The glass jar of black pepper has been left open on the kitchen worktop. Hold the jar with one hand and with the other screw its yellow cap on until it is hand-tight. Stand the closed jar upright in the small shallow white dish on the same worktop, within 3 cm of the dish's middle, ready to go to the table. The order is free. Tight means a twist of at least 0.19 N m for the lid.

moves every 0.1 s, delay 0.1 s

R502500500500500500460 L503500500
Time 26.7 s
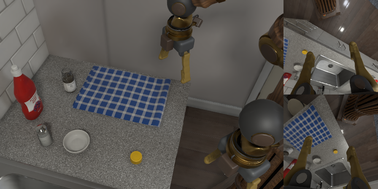C549 R531640395502600501550499413100e599550378 L553642310500600500550500413100e626559296

R500501499500504500500 L502499501
R498503495501511499500
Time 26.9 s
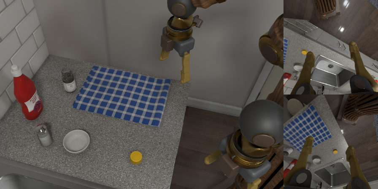C549 R531640395502600501549499413079e599550378 L553642310500600500550500413100e626559295

R494508488501523497500e470515485
R489513481502535495500e462516489
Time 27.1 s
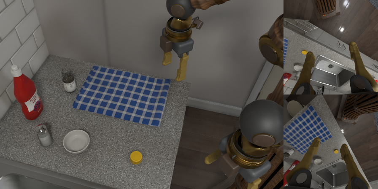C549 R530641394503600501541499409060e597552376 L553642310500600500550500413100e626559296

R485517474501545493500e455517493
R483520470501552492500e451520495
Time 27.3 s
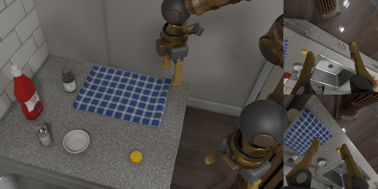C549 R528643391506600501525499403060e596552376 L553642310500600500550500413100e626559296

R482521468499556491500e450524493
R482522466498559491500e451526494
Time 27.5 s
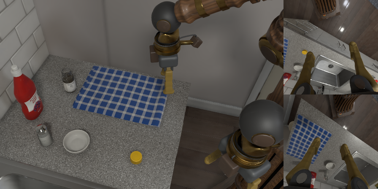C549 R525646386511599499496500400060e590554375 L553642310500600500550500413100e626559296

R482522465496560491500e453527494
R481522465495560492500e458528491
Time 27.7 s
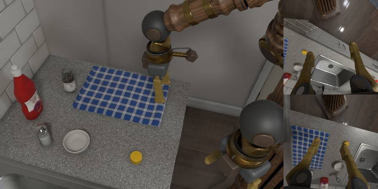C549 R522650380515599494464500407060e584557375 L553642310500600500550500413100e626559296

R480522465494559493500
R480522465493559494500
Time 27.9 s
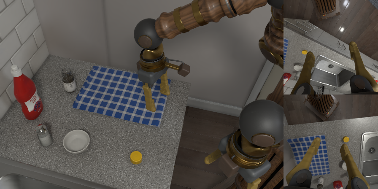C549 R519654374516598486435500424060e579559374 L553642310500600500550500413100e626559296

R479522465492559496500e472524492
R479523467491560497500e477520493
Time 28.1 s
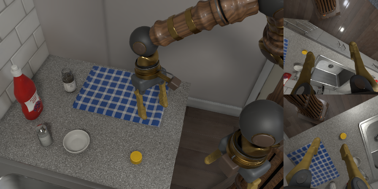C549 R514659367512596476410500456060e575564372 L553642310500600500550500413100e626559296

R479525468490560499500e480518495
R480528470490560500500e482516495
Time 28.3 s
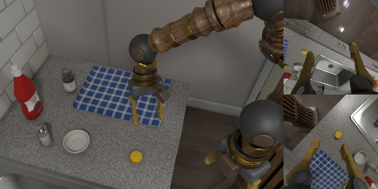C549 R510663362504595469401500488060e573565372 L553641310500600500550500413100e626559296

R482531473490560502500e484515495
R483534477490560504500e484515496
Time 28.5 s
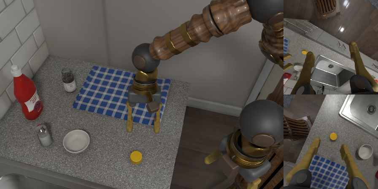C549 R508666358496594465401500512060e572565372 L553642310500600500550500413100e626559296

R487535484491558505500
R492536490493554505500e486522486
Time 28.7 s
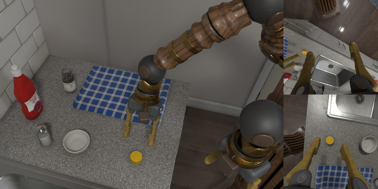C549 R505672353482591463410500544060e571566372 L553642310500600500550500413100e626559296

R497533497495545504500e489524480
R501527501497535504500e490524480
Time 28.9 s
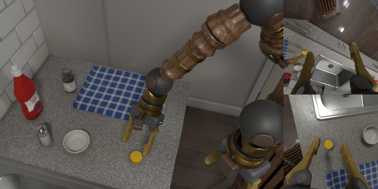C549 R503678352470589467427501569060e570567372 L553642310500600500550500413100e626559296

R503519503498523503500e491520485
Re490515493
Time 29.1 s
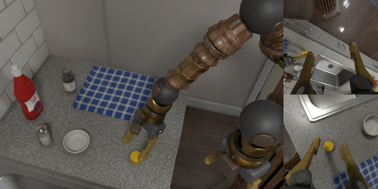C549 R502682351462588472441500581060e570569368 L553642310500600500550500413100e626559296

R505505503500505500500
hold
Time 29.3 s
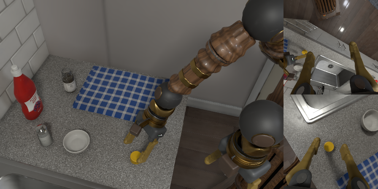C549 R502683352459588475447500585060e571571365 L553642310500600500550500413100e626559296

hold
hold
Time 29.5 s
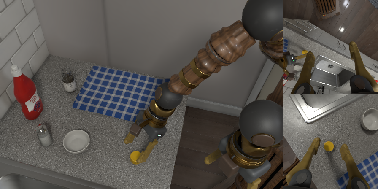C549 R502683352459588475448500585060e571571365 L553642310500600500550500413100e626559296

R504508501500500500500
R504515501
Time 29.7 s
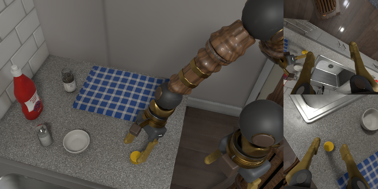C549 R502683352459588475448500585060e571571365 L553642310500600500550500413100e626559296

R504524501500500501500e479526493
R504528501e476528494
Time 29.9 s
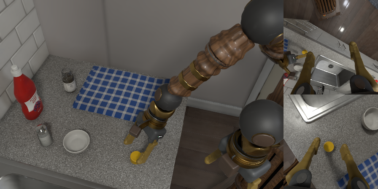C549 R502685352459588475448500585060e571573364 L553642310500600500550500413100e626559296

R504527501e475527498
R503522501e477523501
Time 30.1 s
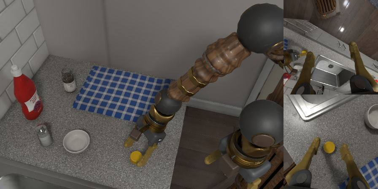C549 R502690352458587475448500585060e569576362 L553642310500600500550500413100e626559296

R503514501e480517504
Re484512506
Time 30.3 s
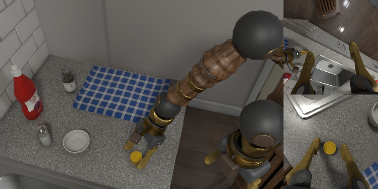C549 R502694352458587475448500585060e567579361 L553642310500600500550500413100e626559296

hold
hold
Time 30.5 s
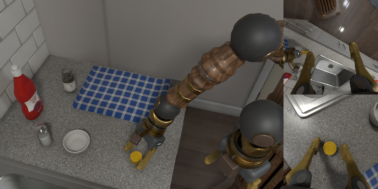C549 R502694352458587475448500585060e567580360 L553642310500600500550500413100e626559296

hold
hold
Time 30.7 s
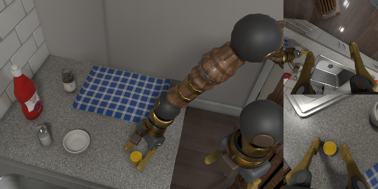C549 R502695352458587475448500585060e567580360 L553642310500600500550500413100e626559296

hold
hold
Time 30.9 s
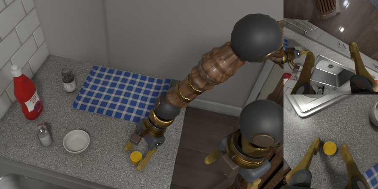C549 R502694352458587475448499585060e567580360 L553642310500600500550500413100e626559296

R505501501
R506501501
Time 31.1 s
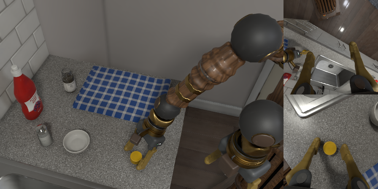C549 R502694352458587475448499585060e567580360 L553642310500600500550500413100e626559296

hold
hold
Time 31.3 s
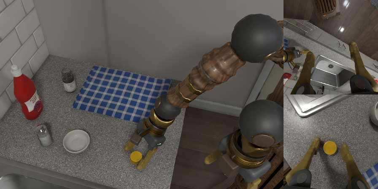C549 R502695352458587475448500585060e567580360 L553642310500600500550500413100e626559296

hold
R503500501499500500460
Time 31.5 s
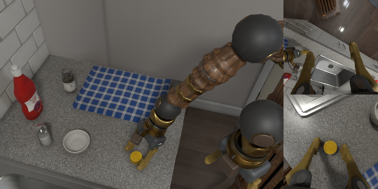C549 R502695352458587475448500585060e567580360 L553642310500600500550500413100e626559296

R503500501499500500460
R503500501500500500460
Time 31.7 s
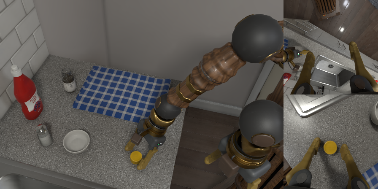C549 R502694352458587475448500585054e567580360 L553642310500600500550500413100e626559296

R504501501500500500460
R504501501500500500490
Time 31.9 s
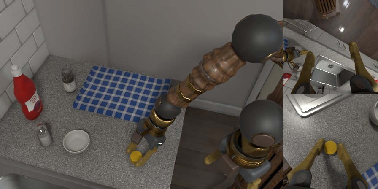C549 R502694352458587475448500585038e567580360 L553642310500600500550500413100e626559296

R504501501500500500490
R504501501500500499490
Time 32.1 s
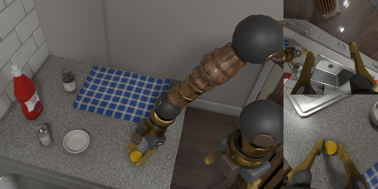C549 R502694352458587475448500586037e567580359 L553642310500600500550500413100e626559296

hold
R503501500
